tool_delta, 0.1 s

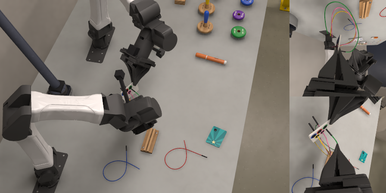R -58 1104 756, 27 73 63, 86 -48 18, 0. L -74 1102 822, -46 65 -61, 71 -15 -69, 2. Camera 1278, -3 82 57, 100 4 0

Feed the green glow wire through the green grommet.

R501502499500500500501 L500500500500500500498
